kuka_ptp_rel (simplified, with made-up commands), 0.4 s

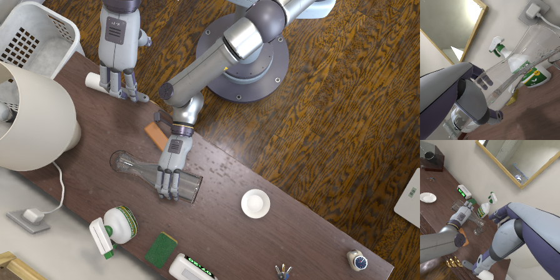R joints -21 17 95 -42 45 39, 557 -200 1095, 0 0 -100, 100 0 0, 106, tips 16 -12 136, 28 115 137, 6 116 138, -18 116 134. L joints -31 86 42 55 -50 -71, 782 -86 827, 72 20 -67, -69 6 -72, 66, tips 18 -10 136, 26 -93 138, 5 -92 138, -16 -95 134. Camera 739 7 1715, -13 -3 -99, -29 96 1

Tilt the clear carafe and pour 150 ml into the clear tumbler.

L: GRIP(51.1)
